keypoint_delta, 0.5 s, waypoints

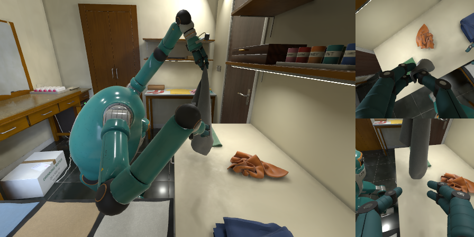R 72 287 598, 18 58 79, 98 -7 -17, 51, tips 0 -35 145, 12 34 146, -12 33 146. L 132 44 847, 46 89 -2, -50 24 -83, 0, tips 0 4 146, 12 -5 147, -12 -1 145. Base. Camera 1347, 0 36 93, 100 -1 0

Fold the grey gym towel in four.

R500500500505500500496500501t500500500i500500500m500500500 L502498501501500496495504500t500471480i500525486m500519489
